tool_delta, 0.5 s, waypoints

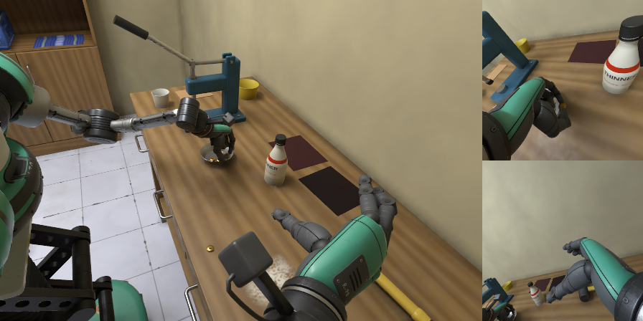R 118 267 256, -3 32 95, 92 -36 15, 96, tips 15 -12 123, 21 106 124, 4 106 125, -13 107 122, -28 104 102. L -12 551 701, 25 96 -12, -38 -1 -92, 6, tips 18 -32 106, 18 -60 108, 6 -44 65, -10 -42 58, -22 -41 53. Camera 1454, 3 63 78, 100 -5 0

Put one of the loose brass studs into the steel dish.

R500500500 L443457492504492488498t500500499i500503498m500500501r501501501l501500500
